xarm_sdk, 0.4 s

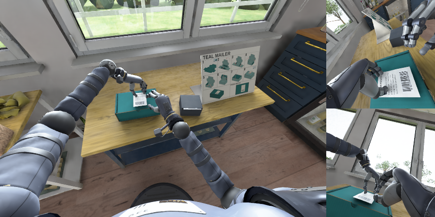R 540 18 897, 67 58 -47, 57 1 82, 32, tips 15 23 125, 23 70 125, 7 69 125, -10 40 66, -21 40 59. L 659 78 846, -10 -10 -99, -42 90 -5, 36, tips 15 -21 125, 21 -72 126, 4 -73 126, -12 -73 122, -28 -75 109. Base. Head -6 50. Camera 124 -8 1334, 63 -7 -77, -10 -99 0
right.set_servo_cartesian([539.7, 18.5, 897.0, 119.9, -18.9, 120.4])
right.set_gripper_position(281)
right.move_thumb(15.1, 22.8, 124.9)
right.move_index(23.3, 69.8, 125.2)
right.move_middle(6.6, 69.4, 125.2)
right.move_ring(-9.9, 40.0, 65.9)
right.move_little(-21.2, 39.5, 59.0)
left.set_servo_cartesian([658.8, 77.7, 846.1, -177.3, -7.6, -155.3])
left.set_gripper_position(322)
left.move_thumb(15.2, -21.3, 124.7)
left.move_index(21.0, -72.3, 125.6)
left.move_middle(4.1, -73.1, 125.5)
left.move_ring(-12.3, -72.9, 122.0)
left.move_little(-27.6, -75.2, 109.0)
base.move(0.0, 0.0, 0.0)
head.move(-5.9, 50.4)

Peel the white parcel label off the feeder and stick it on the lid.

right.set_servo_cartesian([542.4, -18.7, 909.4, 128.8, -4.7, 124.6])
right.set_gripper_position(283)
right.move_thumb(15.0, 23.1, 124.9)
right.move_index(23.3, 69.8, 125.1)
right.move_middle(6.6, 69.6, 125.3)
right.move_ring(-10.0, 39.9, 65.9)
right.move_little(-20.9, 39.5, 59.0)
left.set_servo_cartesian([658.3, 78.2, 836.8, -177.5, -8.0, -155.3])
left.set_gripper_position(360)
left.move_thumb(15.2, -18.7, 125.1)
left.move_index(21.0, -72.3, 125.2)
left.move_middle(3.5, -75.8, 126.6)
left.move_ring(-12.3, -72.6, 122.0)
left.move_little(-27.4, -75.0, 109.0)
base.move(0.1, 0.0, 0.0)
